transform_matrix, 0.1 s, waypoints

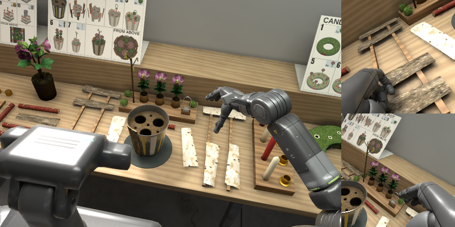R 474 -223 1178, 5 38 -92, 95 28 16, 96, tips 15 -12 123, 21 106 124, 4 106 125, -13 107 122, -28 104 102. L 441 297 869, 0 -21 -98, -100 1 0, 30, tips 16 -16 107, 16 -78 107, 6 -43 74, -10 -40 66, -21 -39 60. Base. Camera -137 -161 1796, 68 8 -73, 17 -98 6
right matrix: -0.318 0.947 0.048 0.474 0.881 0.277 0.384 -0.223 0.351 0.164 -0.922 1.178; gripper: 0.096; thumb: 0.015 -0.012 0.123; index: 0.021 0.106 0.124; middle: 0.004 0.106 0.125; ring: -0.013 0.107 0.122; little: -0.028 0.104 0.102
left matrix: -0.011 -1.000 0.000 0.441 -0.978 0.011 -0.207 0.297 0.207 -0.002 -0.978 0.869; gripper: 0.030; thumb: 0.016 -0.016 0.107; index: 0.016 -0.078 0.107; middle: 0.006 -0.043 0.074; ring: -0.010 -0.040 0.066; little: -0.021 -0.039 0.060
base: 0.000 0.000 0.000

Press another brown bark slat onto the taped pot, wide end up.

right matrix: -0.310 0.950 0.046 0.475 0.885 0.271 0.378 -0.222 0.346 0.158 -0.925 1.178
left matrix: -0.024 -1.000 0.004 0.441 -0.979 0.023 -0.203 0.297 0.203 -0.009 -0.979 0.867; index: 0.016 -0.079 0.108
